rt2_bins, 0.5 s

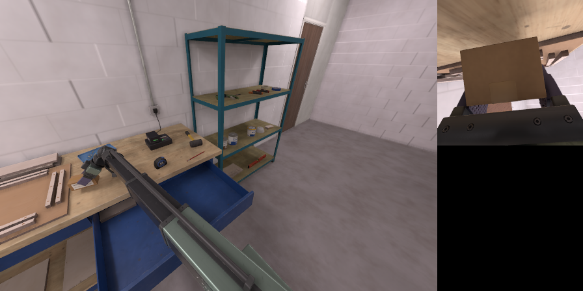R 921 286 975, 19 74 -64, -97 24 0, 66. Base. Camera 25 113 1526, 65 -55 -52, -65 -76 0

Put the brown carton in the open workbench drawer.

0 72 72 128 127 128 142 89 128 128 128
